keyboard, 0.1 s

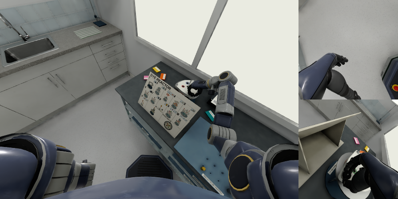R 314 589 454, 0 100 -1, -77 0 64, 18, tips 14 31 123, 24 64 125, 6 64 125, -9 40 64, -21 39 58. L -467 976 -58, 43 81 -40, 71 -57 -41, 96, tips 15 12 123, 21 -106 124, 4 -106 125, -13 -107 122, -28 -104 102. Base. Camera 1571, 0 82 57, 100 0 0

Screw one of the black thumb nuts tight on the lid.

R> e12 x16 middle 0 -1 0 ring 0 0 -2 little 0 1 -2
